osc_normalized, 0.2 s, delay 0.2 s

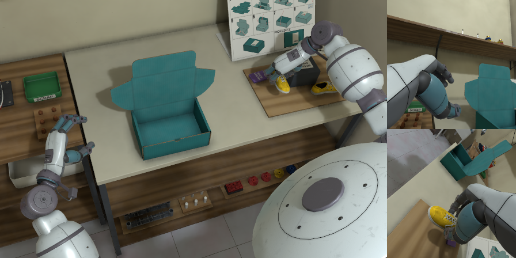R 843 -462 932, 30 -11 -95, 5 99 -11, 32, tips 22 32 153, 30 87 154, 5 81 155. L 753 287 995, 55 -72 -42, -70 -11 -71, 61, tips 21 -18 153, 30 -99 155, 6 -99 155. Base. Camera -12 283 1995, 54 -26 -80, -35 -94 7

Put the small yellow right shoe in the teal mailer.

[-0.100, 0.319, 0.023, 0.000, 0.000, 0.000, 0.71, 0.000, 0.000, 0.000, 0.000, 0.000, 0.000, 0.000, 0.000, 0.000, 0.000, 0.000, 0.000, 0.000, 0.000, 0.000, -0.02, 0.000, 0.000, 0.000, 0.000, 0.000, 0.000, 0.000, 0.000, 0.000, 0.000, 0.000, 0.000]
